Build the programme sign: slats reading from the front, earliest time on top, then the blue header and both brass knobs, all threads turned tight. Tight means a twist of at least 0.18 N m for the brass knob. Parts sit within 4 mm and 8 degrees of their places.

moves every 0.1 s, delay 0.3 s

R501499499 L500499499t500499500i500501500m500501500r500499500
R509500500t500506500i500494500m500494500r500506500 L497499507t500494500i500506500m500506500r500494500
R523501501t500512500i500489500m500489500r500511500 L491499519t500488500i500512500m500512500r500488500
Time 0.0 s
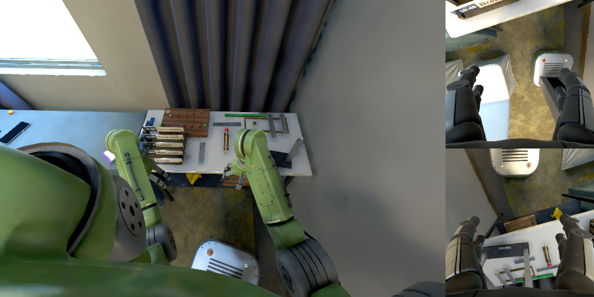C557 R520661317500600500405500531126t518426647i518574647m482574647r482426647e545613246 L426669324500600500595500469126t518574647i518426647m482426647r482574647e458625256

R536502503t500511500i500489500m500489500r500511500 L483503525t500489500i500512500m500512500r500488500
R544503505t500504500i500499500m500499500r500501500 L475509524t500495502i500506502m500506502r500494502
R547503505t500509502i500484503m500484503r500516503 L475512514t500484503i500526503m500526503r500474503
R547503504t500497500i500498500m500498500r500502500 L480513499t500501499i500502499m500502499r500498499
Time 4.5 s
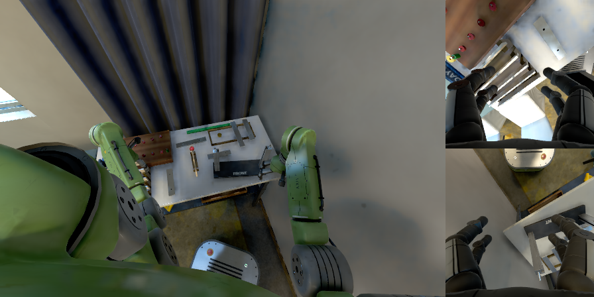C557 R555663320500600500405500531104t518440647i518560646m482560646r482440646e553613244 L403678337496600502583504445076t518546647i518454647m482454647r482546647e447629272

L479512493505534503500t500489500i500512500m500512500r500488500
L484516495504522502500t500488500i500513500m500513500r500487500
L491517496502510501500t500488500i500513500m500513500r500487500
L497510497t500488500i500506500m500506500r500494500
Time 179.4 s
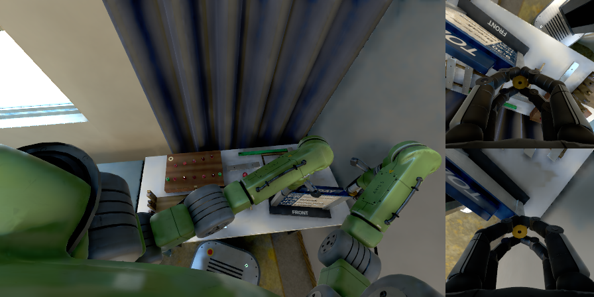C557 R624660305500600500584500554000t519495646i518505645m482506645r482495644e574621251 L561660309500600500414500449000t519508647i518494646m482492647r482506646e492605274

Rm500508501
Ri500509501r500492501
Ri500504501r500497501
R498499500500496500500i500501500m500501500
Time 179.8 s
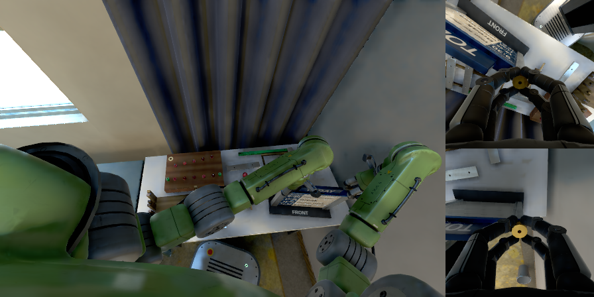C557 R624660305500600500600500499007t519488647i518511646m482512646r482489646e574624251 L561660309500600500414500449000t519508647i518494646m482492647r482506646e492605274

R499499500500477500500
R499499499499457500500
R498499499500447500500
R498499499500446500500
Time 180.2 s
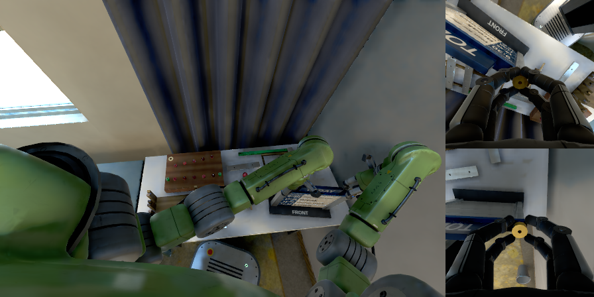C557 R624660305500600500600500505016t519484647i518516647m482515647r482484647e574624251 L561660309500600500414500449000t519508647i518494646m482492647r482506646e492605274

R499499499500446500500
R499499500500445500500
R499499500500445500500
R498499499500446500500
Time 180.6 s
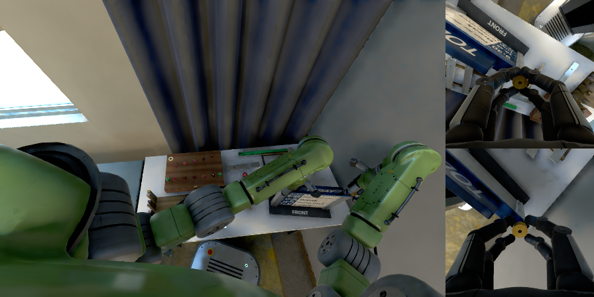C557 R624660305500600500568500574016t519484647i518516646m482516647r482484647e574621251 L561660309500600500414500449000t519508647i518494646m482492647r482506646e492605274

R498499499500445499500
R499499499500445500500
R499499499500446500500
R499499499500446500500
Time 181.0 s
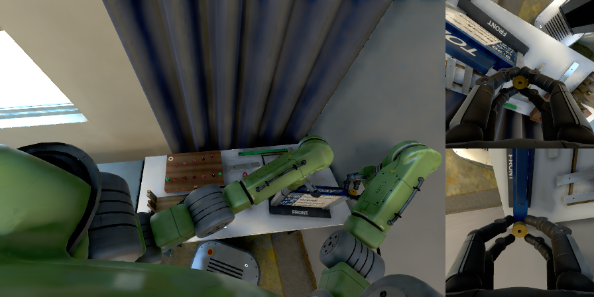C557 R623660305500600500492500600016t519484647i518516646m482516647r482484647e573617250 L561660309500600500414500449000t519508647i518494646m482492647r482506646e492605274

R498499500500445500500
R499499500500445499500
R498500499500445500500
R498499499500445500500
